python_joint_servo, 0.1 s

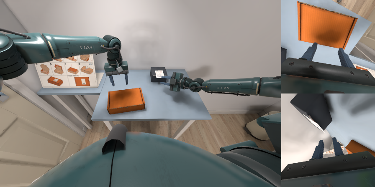R joints 81 68 -114 101 -91 -9 -67, 554 -262 99, 76 53 -38, -57 26 -78, 28. L joints 102 8 -111 69 -70 78 55, 525 21 150, -3 0 -100, 3 100 0, 66. Torso joints 440. Base. Head -11 49. Camera 106 -15 515, 65 -13 -75, -20 -98 0
right.servo_j([1.405, 1.186, -1.983, 1.762, -1.583, -0.151, -1.164])
right.gripper.move(0.028)
left.servo_j([1.775, 0.146, -1.934, 1.209, -1.230, 1.358, 0.957])
left.gripper.move(0.066)
torso.move(0.440)
base.move(0.000, 0.000, 0.000)
head.move(-0.199, 0.849)

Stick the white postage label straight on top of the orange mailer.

right.servo_j([1.304, 1.180, -1.974, 1.708, -1.576, -0.391, -1.400])
left.servo_j([1.775, 0.145, -1.934, 1.208, -1.230, 1.359, 0.957])
head.move(-0.202, 0.847)
